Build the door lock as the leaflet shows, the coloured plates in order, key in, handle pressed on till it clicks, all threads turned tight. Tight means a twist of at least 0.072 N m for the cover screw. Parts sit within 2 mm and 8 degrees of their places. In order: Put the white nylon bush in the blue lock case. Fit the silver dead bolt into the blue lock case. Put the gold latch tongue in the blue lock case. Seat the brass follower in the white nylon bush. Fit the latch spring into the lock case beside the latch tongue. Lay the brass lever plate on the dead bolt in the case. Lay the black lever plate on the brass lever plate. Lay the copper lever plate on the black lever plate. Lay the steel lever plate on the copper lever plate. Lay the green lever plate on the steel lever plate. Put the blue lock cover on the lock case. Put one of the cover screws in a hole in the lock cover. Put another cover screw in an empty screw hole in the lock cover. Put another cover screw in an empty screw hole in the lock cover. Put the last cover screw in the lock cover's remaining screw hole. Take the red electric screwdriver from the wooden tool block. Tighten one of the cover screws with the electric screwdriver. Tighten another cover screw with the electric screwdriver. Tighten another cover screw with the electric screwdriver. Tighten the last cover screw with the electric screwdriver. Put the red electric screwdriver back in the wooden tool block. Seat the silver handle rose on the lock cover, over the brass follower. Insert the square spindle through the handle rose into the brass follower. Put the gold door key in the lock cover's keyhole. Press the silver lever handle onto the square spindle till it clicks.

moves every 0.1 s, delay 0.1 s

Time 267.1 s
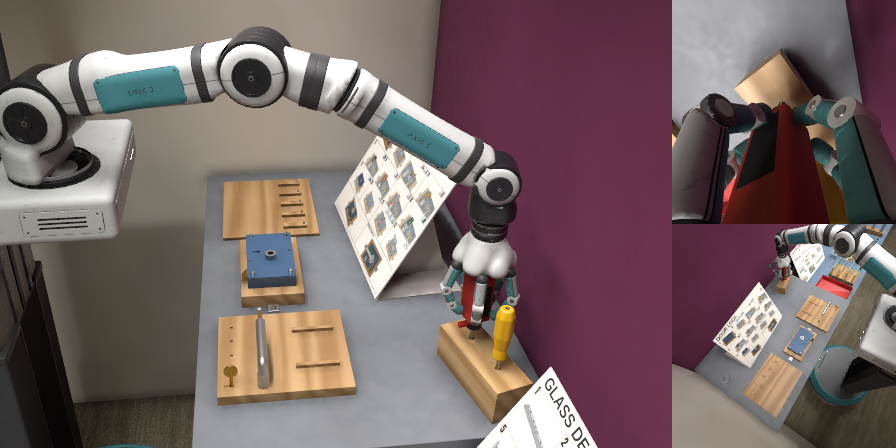C532 R568693495500600500538500407046t500469647i527491647m518525647r481526647l470490646e474590502

Rt500512495i487504493m491488494r509488494l513504494
Rt500522490i474509484m483476485r517477485l526509485
Rt500528484i464511474m478469476r522469476l535511475
R499499500t500527485i465511476m480470478r520470478l534511477
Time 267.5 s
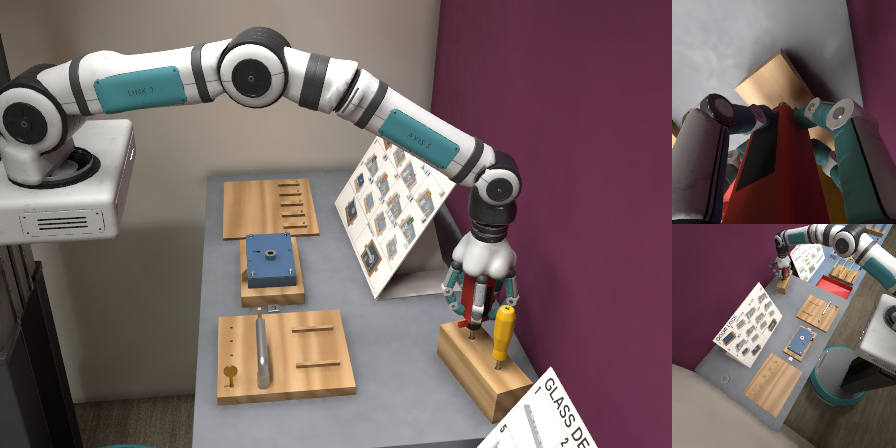C532 R568693495500600500538500407041t500472646i525493646m516524645r484524645l473492646e474590502

Rl533510477
Rm482471479r518471479
Ri466510476
R499496500
R499483500
R499467500
R498453500
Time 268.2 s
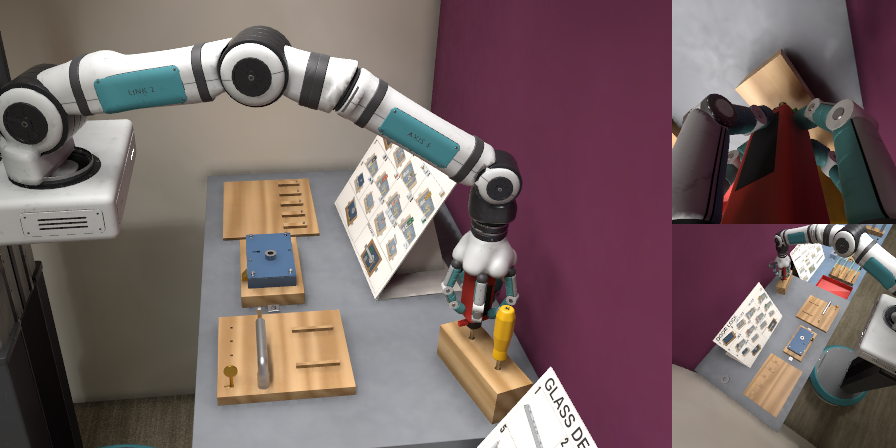C532 R568691495500600500538500407040t500472646i525493646m515523645r485523645l473492646e474588502

R495447501i466509477m483470479r517470479l533509478
R485449507
R474458515
R463475522
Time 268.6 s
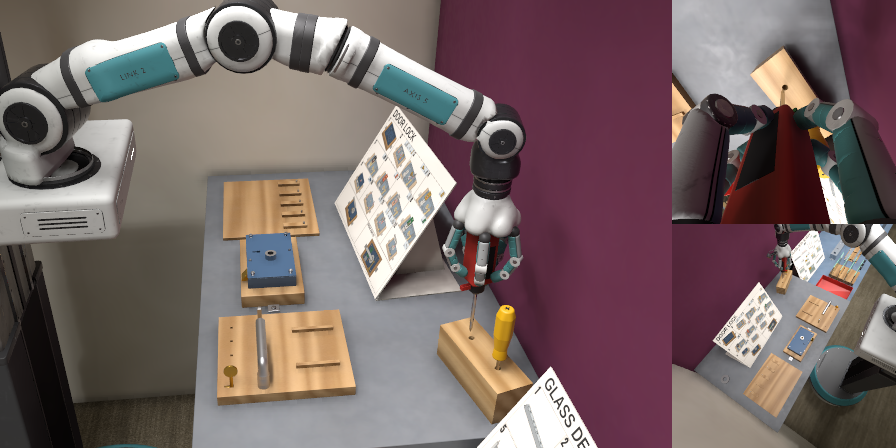C532 R565672496501600500538500407040t500472646i525493646m515523645r485523645l473492646e469574503

R456491526
R453500528
R453502528
R453503527m484470479r516470479
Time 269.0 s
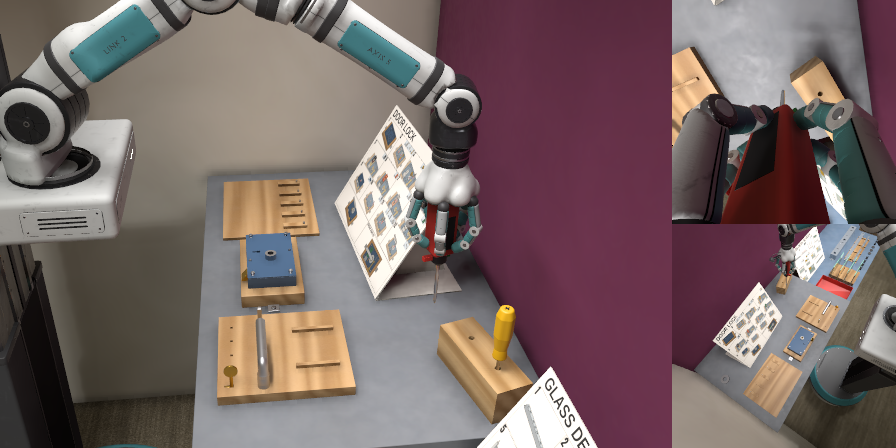C532 R548666507501600500538500407039t500472646i525493646m515523645r485523645l473492646e458555508

R453504527
R453504527
R453503527
R453503527
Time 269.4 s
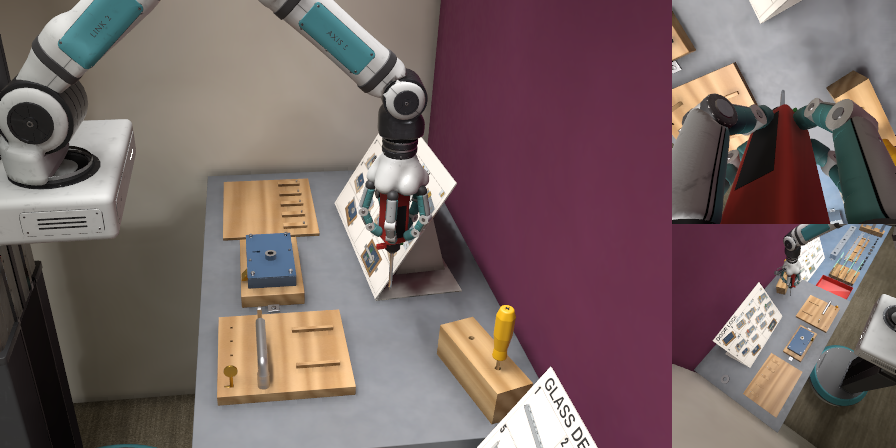C532 R529668519501600500538500407040t500472646i525493646m515523645r485523645l473492646e447544513

R453503527
R453504527t500527484i465509476m485470479r515470480
R453504527
R453504526
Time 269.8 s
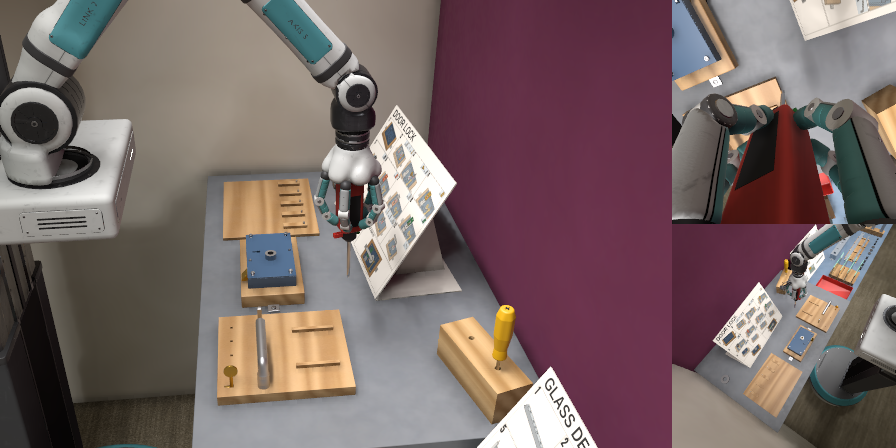C532 R510671532501600500538499407040t500472646i524493646m515523645r485523645l473492646e437537518

R454503525
R459504523
R464505520
R473507515
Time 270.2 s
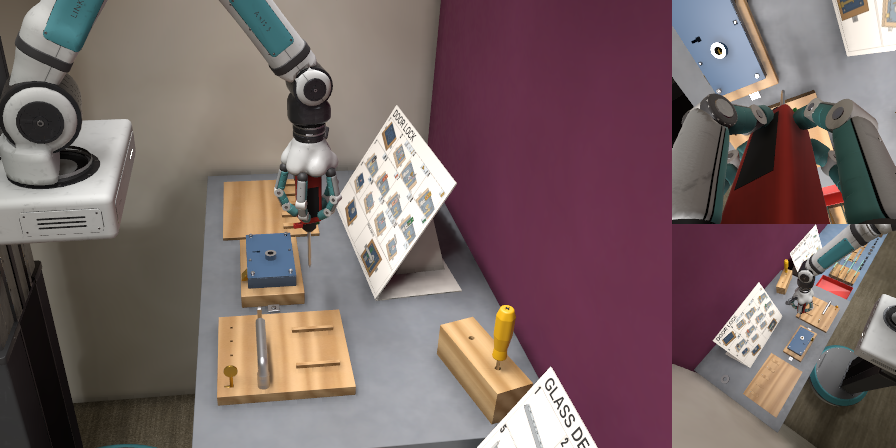C532 R491673544501600500538499407040t500472646i524492646m515523645r485523645l473491646e428532522

R481508509
R490506504m486470480r514470480
hold
hold
